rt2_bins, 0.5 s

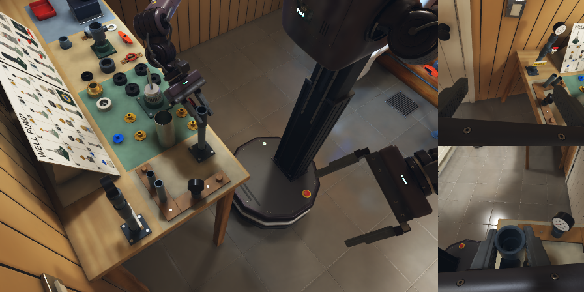R 445 -26 217, -18 78 -60, 98 22 -1, 32. L 446 399 452, 77 -30 -56, -26 -95 15, 110. Base. Camera 733 433 939, -32 -41 -85, -84 55 5

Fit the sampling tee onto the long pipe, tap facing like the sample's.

0 128 127 118 128 128 128 253 128 128 128 128 128 128 0 128 128 128
